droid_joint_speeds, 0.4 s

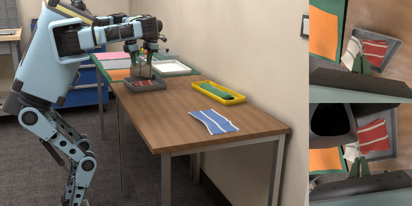R joints 126 8 -96 107 -93 77 -83, 413 63 914, 13 13 -98, 6 -99 -12, 7. L joints 117 18 -88 87 -86 100 73, 501 70 912, -14 11 -98, 5 -99 -12, 4. Torso joints 386. Base. Camera -60 -1853 1381, 28 90 -34, 95 -30 -1

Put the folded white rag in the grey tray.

[-0.04, 0.19, -0.03, 0.15, -0.07, -0.13, -0.01, 0.93, -0.01, -0.18, -0.06, -0.16, -0.04, 0.03, 0.03, 0.99, 0.001, 0.000, 0.000, 0.000]
